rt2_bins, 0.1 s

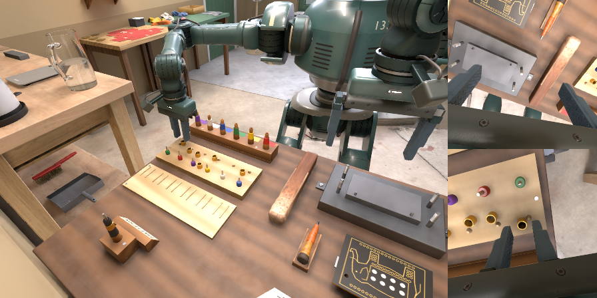R 366 -417 47, 0 0 -100, -21 -98 -1, 28. L 479 42 200, 0 0 -100, 0 -100 0, 110. Base. Camera 870 -54 455, -72 -32 -61, -37 93 -5

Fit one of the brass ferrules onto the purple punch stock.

0 128 128 124 128 128 128 189 128 128 128 128 128 128 0 128 128 128
